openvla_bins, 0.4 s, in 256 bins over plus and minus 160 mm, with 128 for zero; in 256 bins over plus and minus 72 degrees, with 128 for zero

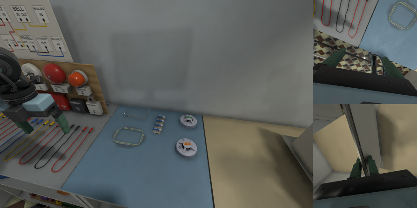R 608 95 351, 35 80 48, -90 14 42, 20. L -345 81 398, 0 80 60, 100 0 0, 110. Base. Camera 566, 0 -79 -61

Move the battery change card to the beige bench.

130 141 137 128 124 125 0 128 128 128 128 128 128 255 128 128 128
